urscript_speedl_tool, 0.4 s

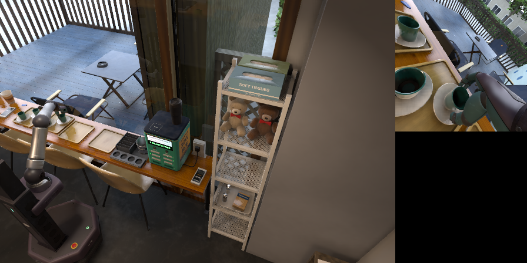R -1169 1411 1696, 0 100 0, -12 0 99, 66, tips 15 6 124, 24 87 125, 6 87 125, -10 40 66, -21 39 59. Base. Camera 1474, 0 68 73, 100 0 0

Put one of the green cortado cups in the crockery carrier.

speedl(in_tool([0.000, 0.000, 0.000, 0.00, 0.00, 0.00]), a=5)
rq_move(151)
set_thumb([0.000, 0.036, 0.000])
set_index([0.000, -0.034, 0.000])
set_middle([0.000, -0.034, 0.000])
set_ring([0.000, 0.000, 0.000])
set_little([0.000, 0.000, 0.000])
set_base([0.000, 0.000, 0.000])
